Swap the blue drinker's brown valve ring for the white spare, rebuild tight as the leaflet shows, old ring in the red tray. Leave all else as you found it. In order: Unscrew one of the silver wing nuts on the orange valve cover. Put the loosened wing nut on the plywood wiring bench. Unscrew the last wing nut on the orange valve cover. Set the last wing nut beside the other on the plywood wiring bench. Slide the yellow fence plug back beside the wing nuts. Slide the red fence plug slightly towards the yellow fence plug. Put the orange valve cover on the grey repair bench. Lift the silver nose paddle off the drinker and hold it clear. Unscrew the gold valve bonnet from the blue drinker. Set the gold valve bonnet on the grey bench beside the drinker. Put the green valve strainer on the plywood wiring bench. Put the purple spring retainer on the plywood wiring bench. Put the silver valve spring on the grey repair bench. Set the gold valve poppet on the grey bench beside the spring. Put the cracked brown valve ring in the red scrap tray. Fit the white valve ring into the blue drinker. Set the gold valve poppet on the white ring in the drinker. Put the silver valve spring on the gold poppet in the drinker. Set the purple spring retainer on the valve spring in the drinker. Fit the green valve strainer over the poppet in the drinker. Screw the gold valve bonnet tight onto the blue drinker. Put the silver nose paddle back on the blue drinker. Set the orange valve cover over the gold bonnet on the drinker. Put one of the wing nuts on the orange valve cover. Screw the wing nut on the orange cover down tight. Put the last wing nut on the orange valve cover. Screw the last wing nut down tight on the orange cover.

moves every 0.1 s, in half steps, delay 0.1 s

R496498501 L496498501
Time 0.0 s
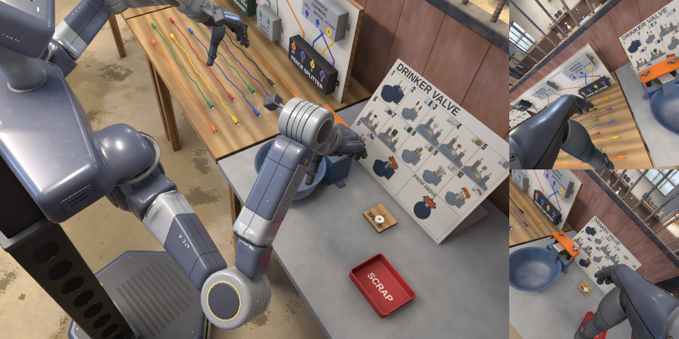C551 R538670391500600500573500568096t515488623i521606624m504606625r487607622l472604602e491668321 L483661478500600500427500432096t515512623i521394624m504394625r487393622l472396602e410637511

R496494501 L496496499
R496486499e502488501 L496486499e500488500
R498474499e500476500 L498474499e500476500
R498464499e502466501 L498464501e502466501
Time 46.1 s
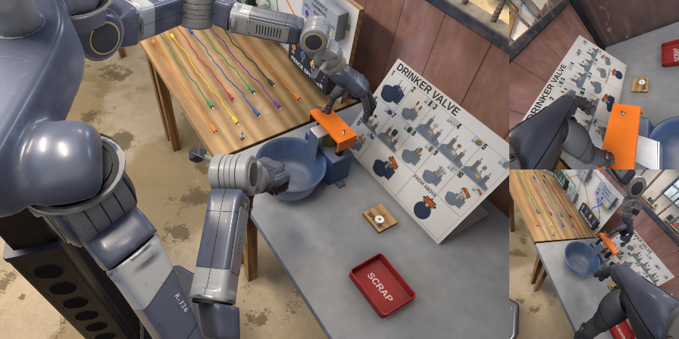C551 R503689386500600500553500585096t515488623i524605624m506606625r490540566l478539560e483662289 L562696459499600500404499529083t520502625i524403626m507404626r490460566l479460559e463639492

L501498513t494497500
Lt493499500
L497500503t493501500
Lt493502499
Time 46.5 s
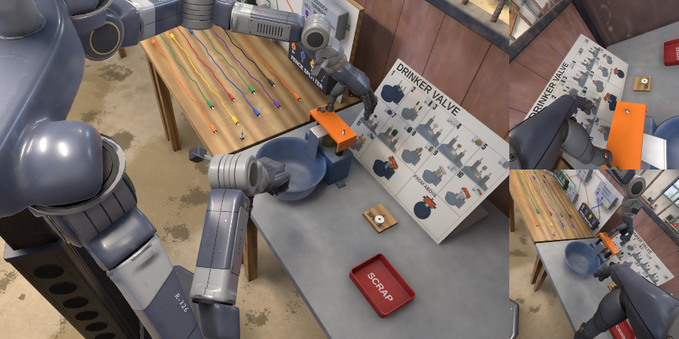C551 R503689386500600500553500585096t515488623i524605624m506606625r490540566l478539560e483662289 L562696461499600500404500529080t518499625i524403626m507404626r490460566l479460559e464639492

Lt494503499
L497500503t494503499
L496498509t494504499
L494498515t495504499
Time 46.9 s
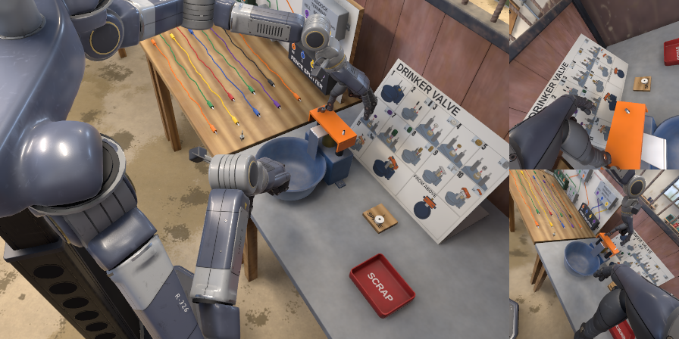C551 R503689386500600500553500585096t515488623i524605624m506606625r490540566l478539560e483662289 L562696461500600500404500529082t515500625i524403626m507404626r490460566l479460559e463639492

L489498517t496504499
L486500514t497505499
L483498511t498505499
L481498510t499506499
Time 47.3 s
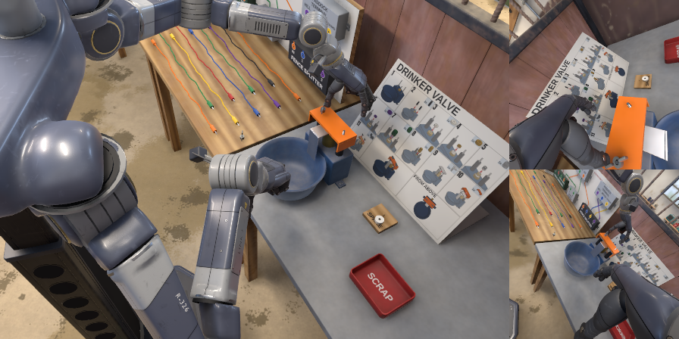C551 R503689386500600500553500585096t515488623i524605624m506606625r490540566l478539560e483662289 L561696464500600500404500529082t513500625i524403626m507404626r490460566l479460559e462639493

L481498505
L481500499t501507499
L481500493t502505499
L482498491e493496506
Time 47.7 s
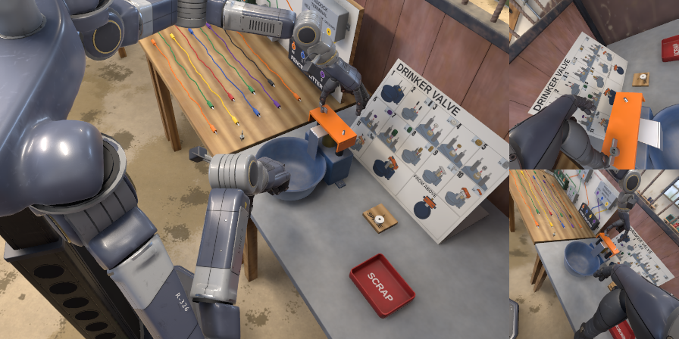C551 R503689386500600500553500585096t515488623i524605624m506606625r490540566l478539560e483662289 L558696465500600500404500529085t511503624i524403626m507404626r490460566l479460559e458640495

L485498488t503504499e497498503
L489498485t504503500e500500500
L492498482t505503500e503498499
L495498481t506502500e505498498
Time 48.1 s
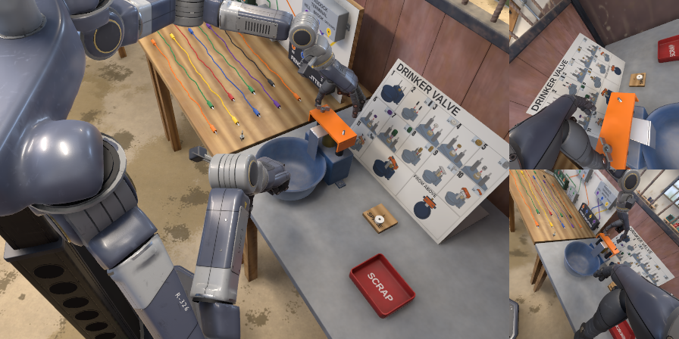C551 R503689386500600500553500585096t515488623i524605624m506606625r490540566l478539560e483662289 L555696463500600500404500529087t511505624i524403626m507404626r490460566l479460559e457640497

L500498478t506501500e509502493
L504498480t506499500e512500492
L507496481t506498501e514498491
L511496483t506496501e515500489
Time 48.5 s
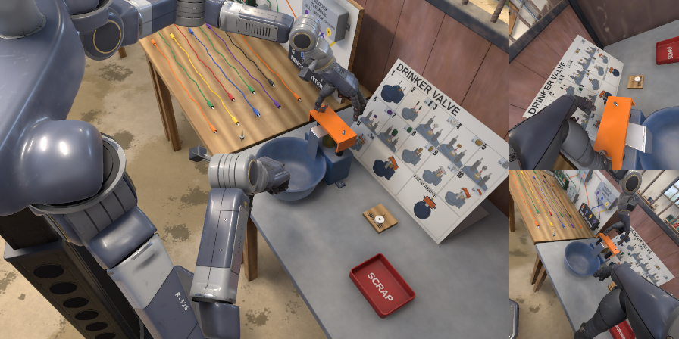C551 R503689386500600500553500585096t515488623i524605624m506606625r490540566l478539560e483662289 L555696460499600500404499529089t513508623i524403626m507404626r490460566l479460559e458639496

L514496486t506495501e518498488
L515498489t505494501e518498488
L516498493t503493501e515498489
L516496498t501493502e513498490
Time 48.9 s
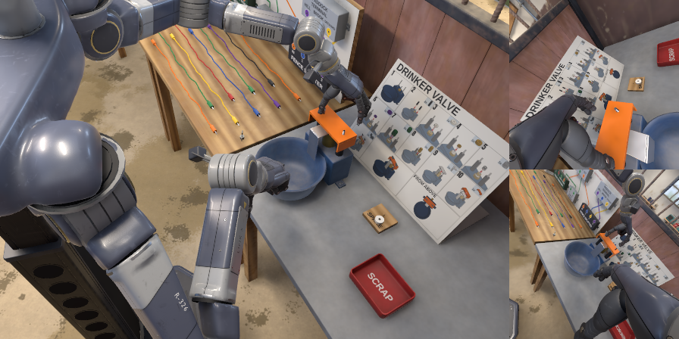C551 R502689386500600500553500585096t515488623i524605624m506606625r490540566l478539560e483662289 L558696458499600500404499529088t519507623i524403626m507404626r490460566l479460559e461639494

L516496504t499493502e513500490
L513496510t497493501e507502492
L510498513t496494501e507498494
L506500513t494495500
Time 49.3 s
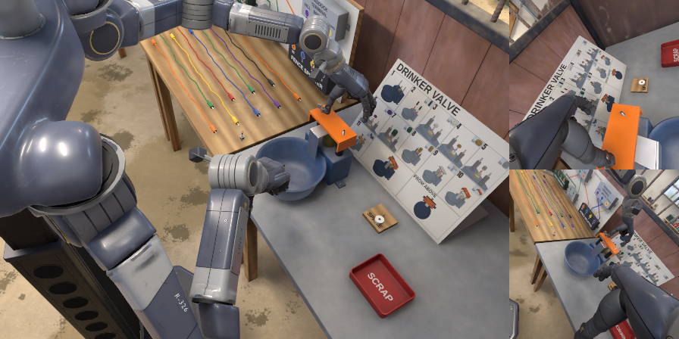C551 R503689386500600500553500585096t515488623i524605624m506606625r490540566l478539560e483662289 L561696459499600500404500529084t520502625i524403626m507404626r490460566l479460559e463639492

L502500518t494497500
L497498518t493498500
L495498519
L491500518t492501500
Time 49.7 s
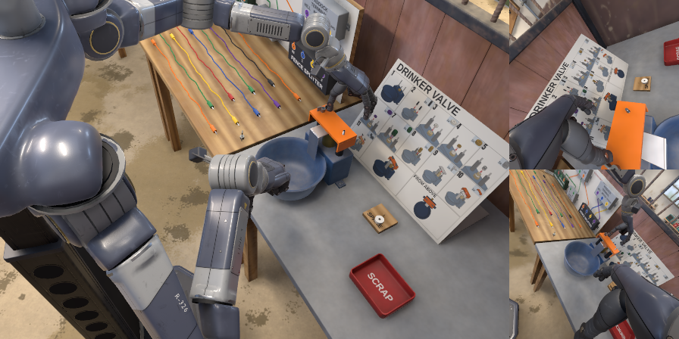C551 R503689386500600500553500585096t515488623i524605624m506606625r490540566l478539560e483662289 L562696462500600500404500529080t518498625i524403626m507404626r490460566l479460559e463639492

L487500516t493503499
L484498513t495505499
L481498510t496506498
L479498505t497507498
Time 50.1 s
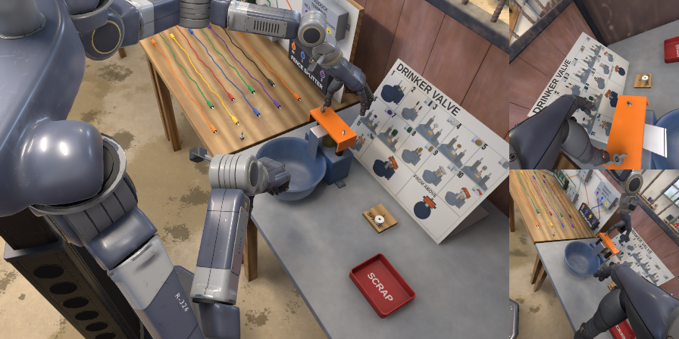C551 R503689386500600500553500585096t515488623i524605624m506606625r490540566l478539560e483662289 L560696465500600500404500529079t513497625i524403626m507404626r490460566l479460559e461639494

L478500500t498508498
L481500495t500509499
L484498492t502508499
L485498488t504504500
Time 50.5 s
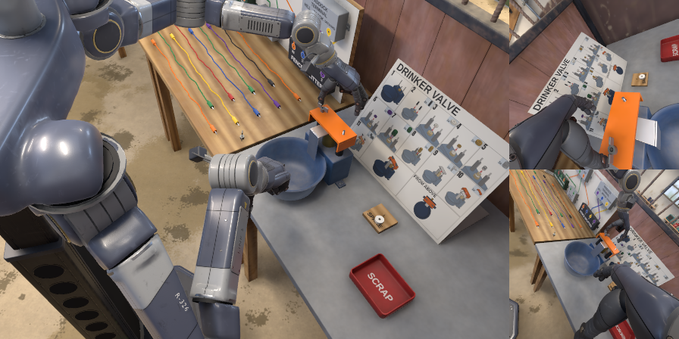C551 R503689386500600500553500585096t515488623i524605624m506606625r490540566l478539560e483662289 L557696465500600500404500529086t511505624i524403626m507404626r490460566l479460559e458640496

L489498485t504498501e499496502
L493500484e502494501
L498498489t501497501
hold
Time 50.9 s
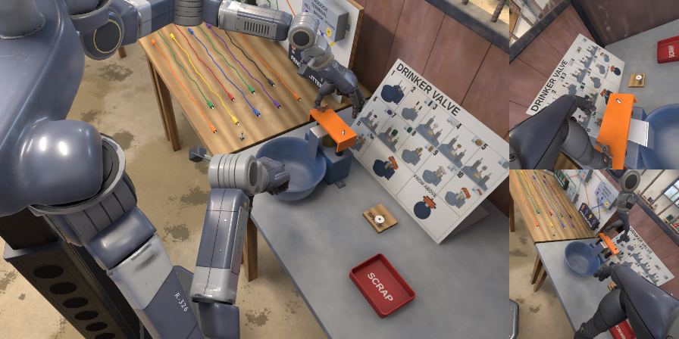C551 R503689386500600500553500585096t515488623i524605624m506606625r490540566l478539560e483662289 L555696462500600500404500529086t515505624i524403626m507404626r490460566l479460559e457639497

hold
hold
L489500502t500499500i500501500m500502500
L479500505t500490500i500509500m500510500
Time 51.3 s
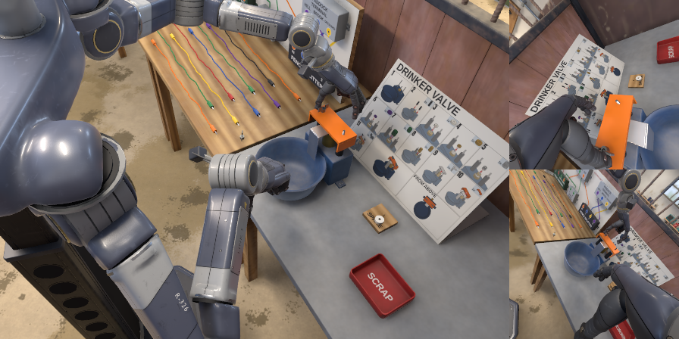C551 R503689386500600500553500585096t515488623i524605624m506606625r490540566l478539560e483662289 L555696462500600500404500529085t515504625i524403626m507404626r490460566l479460559e457639497

L476500508t500489500i500510500m500511500
L476500508t500490500i500510500m500511500
L476502506t500491500i500510500m500512500
L478502507t500491500i500510500m500512500
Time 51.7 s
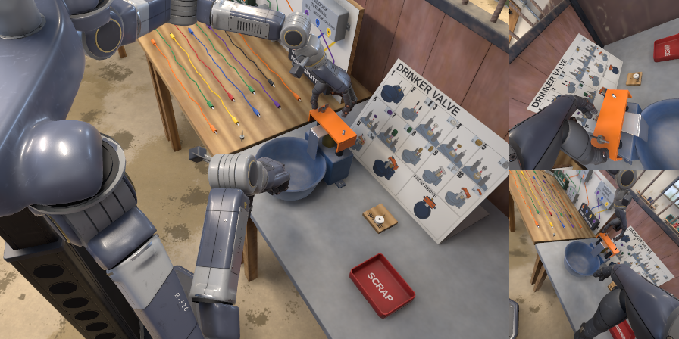C551 R503689386500600500553500585096t515488623i524605624m506606625r490540566l478539560e483662289 L550696463500600500404500529062t515493625i524414626m507416626r490460566l479460559e453640499

L478500507t500491500i500511500m500513500
L479500505t500491499i500512499m500506499
L486500503t500490499i500507499m500506499
Lt500491500i500506500m500504500
